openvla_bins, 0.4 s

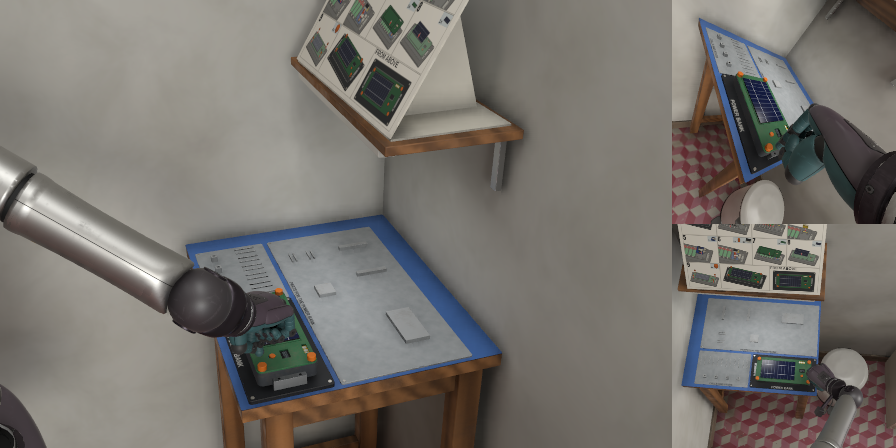R -112 185 1132, 8 79 61, 43 -58 69, 0, tips 21 44 80, 17 46 124, 6 43 75, -10 40 66, -22 39 60. Base. Camera 771, 0 -89 -47

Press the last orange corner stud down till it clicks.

132 123 83 101 122 138 0 128 128 128 128 127 128 128 128 128 128 128 128 128 128 128 128 128 128
